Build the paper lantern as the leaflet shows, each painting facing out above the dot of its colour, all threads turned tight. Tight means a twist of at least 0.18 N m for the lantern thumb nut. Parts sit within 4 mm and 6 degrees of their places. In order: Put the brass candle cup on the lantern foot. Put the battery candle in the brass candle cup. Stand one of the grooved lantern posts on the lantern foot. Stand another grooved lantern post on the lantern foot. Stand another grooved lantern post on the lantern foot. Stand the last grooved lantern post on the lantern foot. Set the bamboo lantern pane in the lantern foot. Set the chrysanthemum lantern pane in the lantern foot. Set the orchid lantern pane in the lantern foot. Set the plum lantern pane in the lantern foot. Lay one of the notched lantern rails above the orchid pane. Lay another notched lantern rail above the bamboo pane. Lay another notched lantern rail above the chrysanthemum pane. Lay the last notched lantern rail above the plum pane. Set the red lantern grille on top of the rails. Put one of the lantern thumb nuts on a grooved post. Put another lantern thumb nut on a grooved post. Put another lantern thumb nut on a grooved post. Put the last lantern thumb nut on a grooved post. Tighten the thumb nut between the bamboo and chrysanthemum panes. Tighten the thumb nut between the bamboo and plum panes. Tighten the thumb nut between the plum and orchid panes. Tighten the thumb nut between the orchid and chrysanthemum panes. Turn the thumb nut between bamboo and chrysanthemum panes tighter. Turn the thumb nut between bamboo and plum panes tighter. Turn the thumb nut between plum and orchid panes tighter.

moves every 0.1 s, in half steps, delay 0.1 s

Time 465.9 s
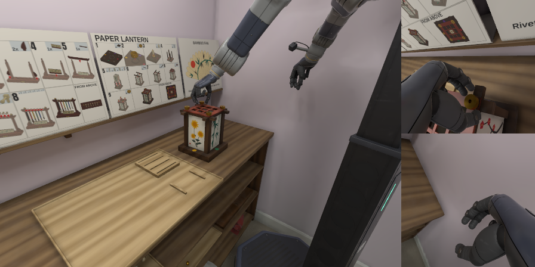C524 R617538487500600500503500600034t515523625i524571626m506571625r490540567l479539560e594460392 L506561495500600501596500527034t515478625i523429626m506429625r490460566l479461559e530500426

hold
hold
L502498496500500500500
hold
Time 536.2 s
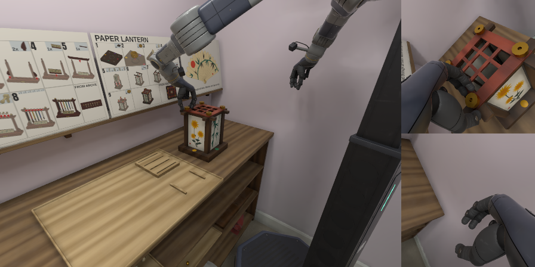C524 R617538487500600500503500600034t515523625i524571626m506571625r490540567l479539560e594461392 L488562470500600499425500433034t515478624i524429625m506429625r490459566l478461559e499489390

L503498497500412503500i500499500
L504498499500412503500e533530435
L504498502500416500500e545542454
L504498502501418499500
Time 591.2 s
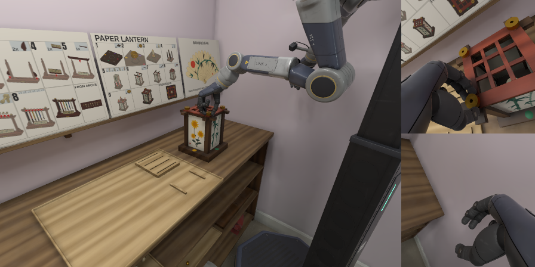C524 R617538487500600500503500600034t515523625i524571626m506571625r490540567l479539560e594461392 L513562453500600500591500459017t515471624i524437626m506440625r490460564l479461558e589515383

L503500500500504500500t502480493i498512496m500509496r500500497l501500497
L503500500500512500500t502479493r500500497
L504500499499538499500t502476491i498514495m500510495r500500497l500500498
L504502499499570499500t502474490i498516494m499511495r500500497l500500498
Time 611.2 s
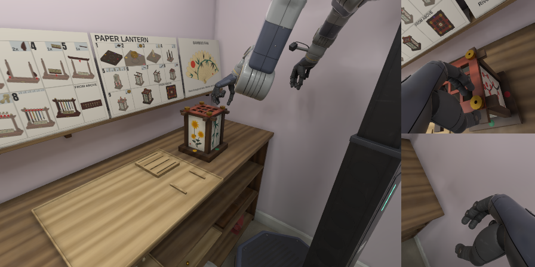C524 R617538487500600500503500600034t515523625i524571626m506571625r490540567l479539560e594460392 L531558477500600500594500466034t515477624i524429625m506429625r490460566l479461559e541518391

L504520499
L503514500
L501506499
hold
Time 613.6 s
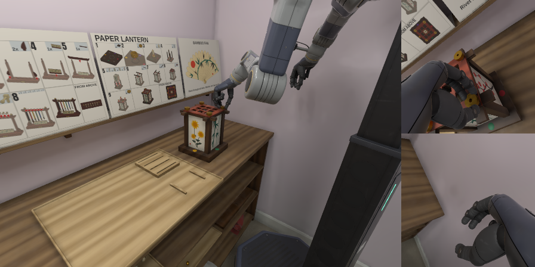C524 R617538487500600500503500600034t515523625i524571626m506571625r490540567l479539560e594460392 L531562477500600500583500444015t518469624i525439625m505439624r491460560l479460554e549520384

L504500502501532501500t498471487i497516494m501512494r500499498l500499498
L504500502501512501500
hold
Lt497472488r499499499l500499499
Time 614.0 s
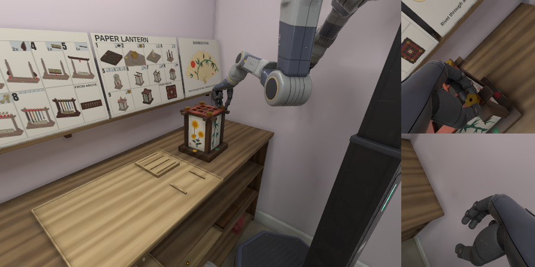C524 R617538487500600500503500600034t515523625i524571626m506571625r490540567l479539560e594461392 L531562477500600500566500425014t519468624i525438625m505439624r490460558l479460552e560521380

L503500500t497479492i497512496m500509496r500499499
Lt499494498i499503499m500503499r501500500
L503500500500496500500t500501500i500499500m500499500r500501501l500501501
L503500500500486500500t500502500i500498500m500498500
L503500500500478500500t500502500i500497500m500496500
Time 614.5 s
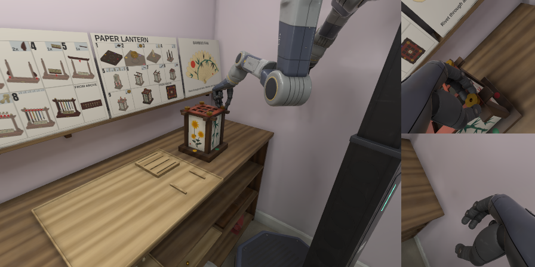C524 R617538487500600500503500600034t515523625i524571626m506571625r490540567l479539560e594461392 L531562477500600500567500426017t519470624i525437625m505439625r491459557l478459551e560521380

L501500499500476500500t500503500i500496500m500496500
L501500499500478500500t498507500i500493500m501491500r500500503l501501503
L501498499500486500500t497506500r500501504l501501504
Lt497504500i499497500m501496500l500501502
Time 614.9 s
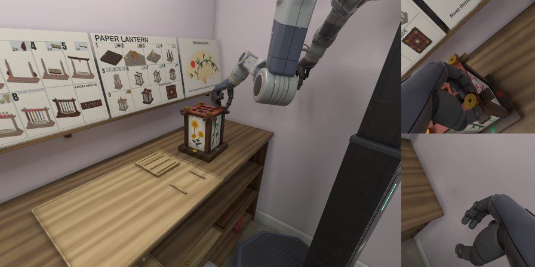C524 R617538487500600500503500600034t515523625i524571626m506571625r490540567l479539560e594461392 L531562477500600500579500438027t519474624i525432625m505433625r490460559l478460553e552520382

Lr500499504l500500502
Lt499500500r500499504l500500502
hold
Lr500500502l500500502
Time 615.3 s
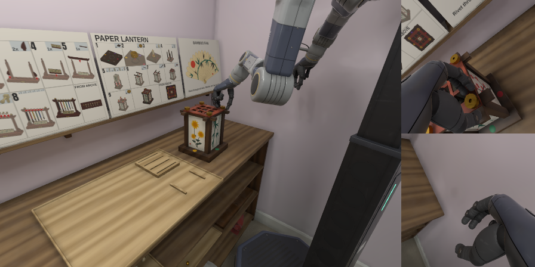C524 R617538487500600500503500600034t515523625i524571626m506571625r490540567l479539560e594460392 L531562477500600500580500440034t516478624i524428625m506429625r490460565l478461557e551520383

hold
Ll500500502
L501498499
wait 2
Li500501500
Lt499496501i500505500m500504501
Li500505500
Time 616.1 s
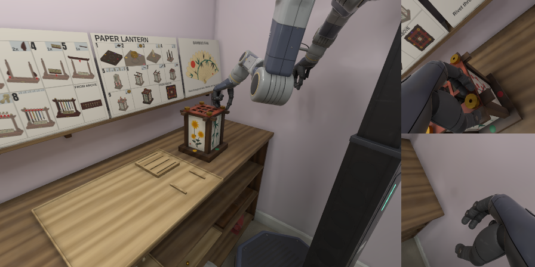C524 R617538487500600500503500600034t515523625i524571626m506571625r490540567l479539560e594460392 L531562477500600500580500440034t516478624i524429625m506429625r490460566l478461560e551520383

Lt500496500i500505500m500505500
Lt500494500i500505500m500506500
Lt500494500i500505500m500506500
Lt500495500i500506500m500505500
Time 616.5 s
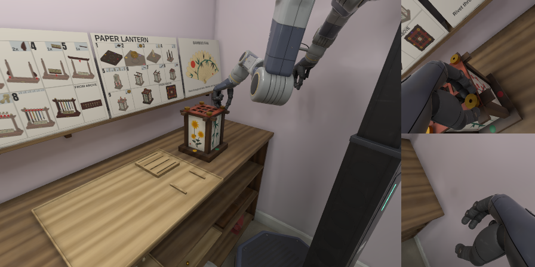C524 R617538487500600500503500600034t515523625i524571626m506571625r490540567l479539560e594460392 L531562477500600500580500440021t515472625i524436626m506436626r490460566l478461560e551520383

Lt500497499i500502499m500501499
Lt501485495i499507497m500507497r500500499l501500499
Lt503473490i498512495m499512494r500500497l501500497
Lt504467486i497516494m499515493
L501498499500504500500m499515493r500500497l501500497
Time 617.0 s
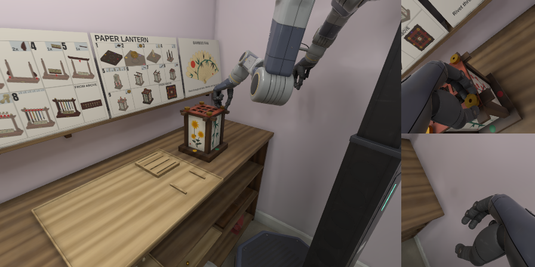C524 R617538487500600500503500600034t515523625i524571626m506571625r490540567l479539560e594461392 L531562477500600500580500440016t515469624i524438625m506438625r490460564l479461558e551520383

L500498500500510500500i497516494r500500497l501500498
L501500499500524500500r500500497l500500498
L501500499500544500500r500500497l500500498
L501498499500556500500
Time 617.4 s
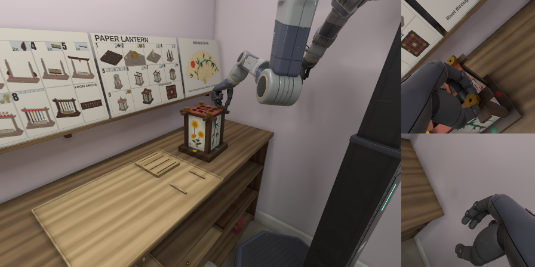C524 R617538487500600500503500600034t515523625i524571626m506571625r490540567l479539560e594460392 L531562477500600500571499429015t517468624i524438625m505439625r491460560l479461555e555521381

L501498501501558501500t500470487r500499497l500499498
L501498501501544501500
L503498500501520501500
Lt496470487m500512495r499499499l500499499
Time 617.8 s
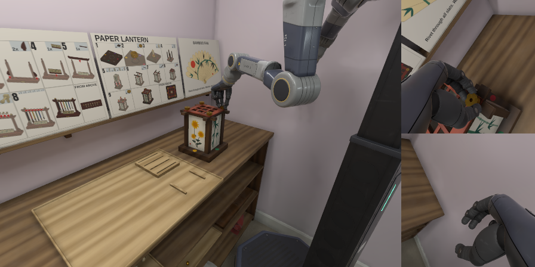C524 R617538487500600500503500600034t515523625i524571626m506571625r490540567l479539560e594460392 L531562477500600500542500409014t520468624i524438625m505440624r491459557l479460552e566521380

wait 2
Lt498471488m501511494r500499499l500499499
Lt497486496i499508498m501505498
L503498500500498500500t500501500i500499500m499500500r500501500l500501500
L503498500500488500500t500501500i500498500m499499500r500501501l500501501
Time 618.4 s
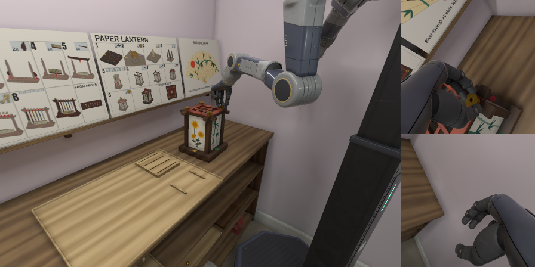C524 R617538487500600500503500600034t515523625i524571626m506571625r490540567l479539560e594461392 L531562477500600500542500409015t520469624i524438625m505440625r490458556l478458551e567521380

L501498499500478500500t500502500i500497500m500497500
L503500497500466500500t500502500i500496500m500496500
L504500499500458500500t498507500i500493500m501490500r500500502l501500502
L503498500500472500500t496507500i500495500m501492500r500500504l500500503
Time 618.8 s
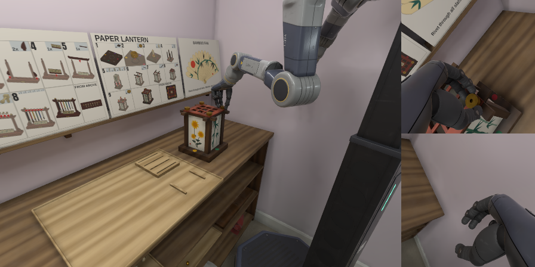C524 R617538487500600500503500600034t515523625i524571626m506571625r490540567l479539560e594461392 L531562477500600500556500417022t520472625i524434625m504437625r490459557l478459552e565521380

L501498499500490500500t496504500r500501503l500500503
Lt497501500m501498500r500499504l500500503
Lr500500504
L501498499
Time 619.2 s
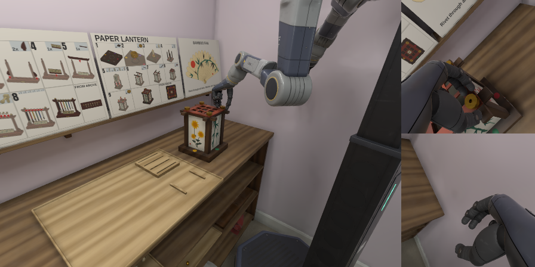C524 R617538487500600500503500600034t515523625i524571626m506571625r490540567l479539560e594461392 L531562477500600500566500425034t516478625i524429625m506429625r490459561l478459556e561521380

Lr500500502l500500501
Lt499494500i499505500m500504500r500500502l501502503
hold
Lt500494500i500505500m500504500
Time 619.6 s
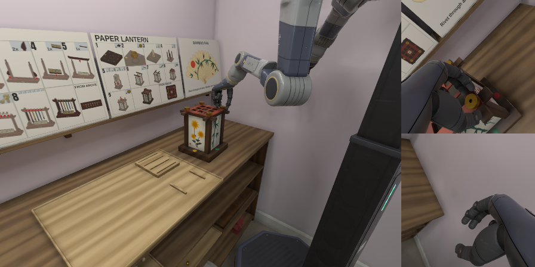C524 R617538487500600500503500600034t515523625i524571626m506571625r490540567l479539560e594460392 L531562477500600500566500425032t515477625i524430625m506429625r490459565l478460558e560521380

Lt500495500i500505500m500504500
Lt500498500i500505500m500504500
Lt500500499i500505500m500504500
Li500500499m500504500
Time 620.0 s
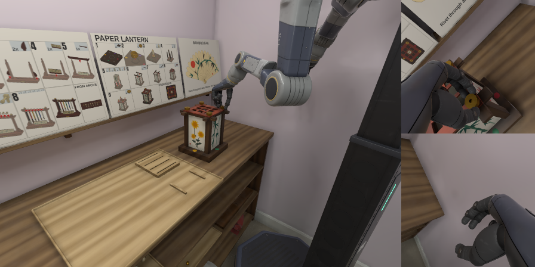C524 R617538487500600500503500600034t515523625i524571626m506571625r490540567l479539560e594460392 L531562477500600500566500425021t515472625i524436626m506435625r490459566l479461560e560521380

Li500499499m500504500
Lm500502500
Lt501489498i499507499m500504498r500500499l500500499
Lt502481495i498511498m500507497r500500497l501500497
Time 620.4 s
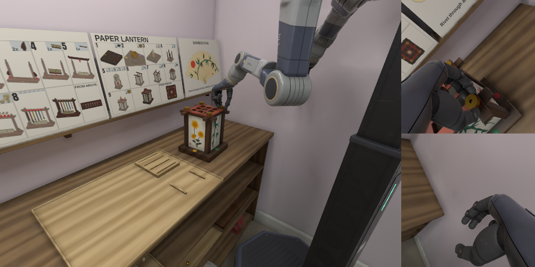C524 R617538487500600500503500600034t515523625i524571626m506571625r490540567l479539560e594460392 L531562478500600500566500425021t515473624i524436625m506438625r490459566l479461560e560521380

Lt501485496i499508498m500506497
L503500497500502500500t501483495i498509497m500507497r500500497l501499497
L501500499500508500500t502480494i498511497m500509496r500500497l501500497
L503498500500524500500t502479493i498511496l500500498
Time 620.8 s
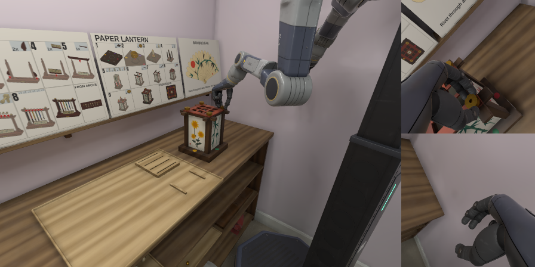C524 R617538487500600500503500600034t515523625i524571626m506571625r490540567l479539560e594460392 L531562477500600500566500425017t515470624i524438625m506439625r490460563l479461556e561521380

L503500497500548500500r500500497l500500498
L503500497500564500500l500500498
L504498499500574500500t499480493i498512496r500499497l500499498
L503498500501576501500t497477491i498514495m500509495
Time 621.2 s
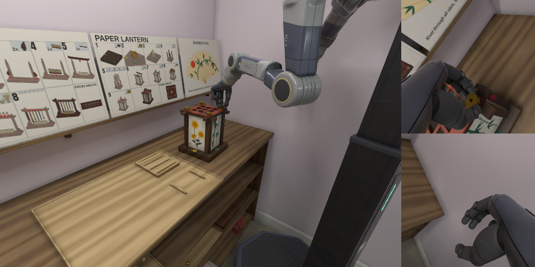C524 R617538487500600500503500600034t515523625i524571626m506571625r490540567l479539560e594460392 L530562477501600500539500408016t519470624i524438625m506440624r490460559l479461553e566521380

L503498500501552501500t496474490i498516495m500510495r500499498l500499499
L504498499500522500500t495471488i497517494m499512494l500499499
Lr499499499
Lt493472488m500511495r499499499l500499499
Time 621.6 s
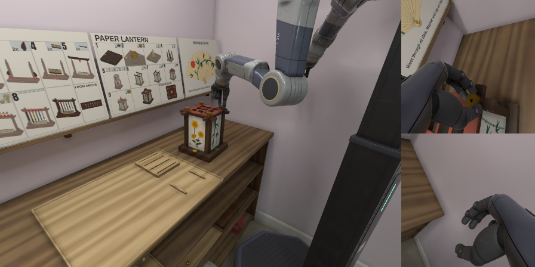C524 R617538487500600500503500600034t515523625i524571626m506571625r490540567l479539560e594461392 L530562477500600500503500400015t521469624i524438625m505440624r490459557l479459552e558521381

hold
hold
L503498500500500500500t496484495i499509497m500507497
L503498500500496500500t500498500i500501500m499501500
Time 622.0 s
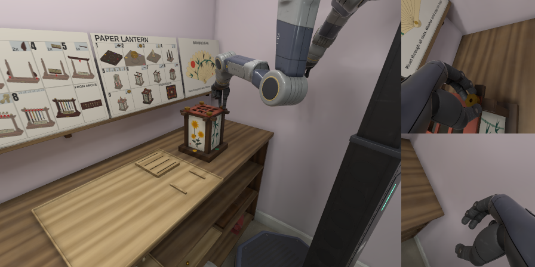C524 R617538487500600500503500600034t515523625i524571626m506571625r490540567l479539560e594460392 L531562477500600500503500400015t520469624i523438625m506440624r490458556l478458551e558521381

L504498499500488500500t500501500i500498500m499499500
L504498499500476500500t500502500i500497500m500498500
L501500499500454500500t500503499i500496499m500497499
L501500499499436501500t499506500i500493500m500493500r500501502l500501501
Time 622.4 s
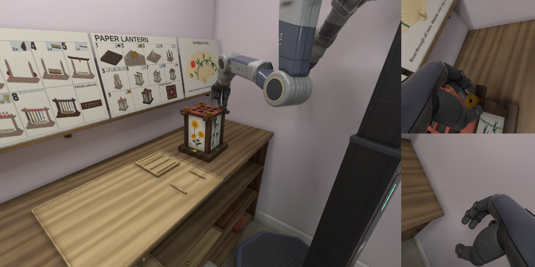C524 R617538487500600500503500600034t515523625i524571626m506571625r490540567l479539560e594460392 L531562477501600500517500401020t521472624i524436625m505437625r490458556l478458551e561521380

L501498499500430503500t497506500m501491500r500500504l500501503
L503498500501432501500t496504501m501494501r500501503l501503504
L500498500501454501500t496501500r500501506l501501505
hold
